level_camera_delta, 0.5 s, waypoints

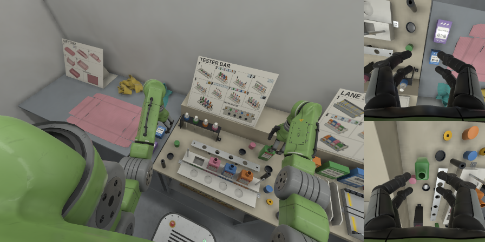R 462 689 370, -1 100 -1, -34 -1 -94, 53, tips 18 -35 146, 18 34 146, -18 34 146, -18 -35 146. L -107 650 451, 0 100 0, -96 0 29, 51, tips 18 34 147, 18 -34 146, -18 -34 146, -18 34 146. Base. Camera 846, 0 80 60, 100 0 0

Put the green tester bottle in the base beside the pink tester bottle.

R510500502501500499501t500500500i500500500m500501500r500500500 L500500499500500500501t500500499i500500500m500500500r500501500
